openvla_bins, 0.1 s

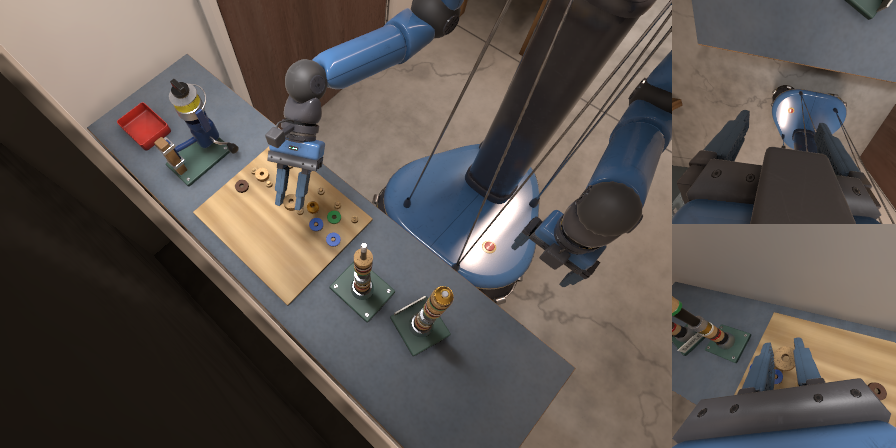R -90 -46 832, -17 92 34, -96 -23 14, 29. L 384 67 787, 5 39 92, -72 -63 30, 94. Base. Camera 892, -5 -39 -92

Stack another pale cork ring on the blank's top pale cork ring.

136 132 112 127 126 122 70 128 128 128 128 128 128 255 128 128 128
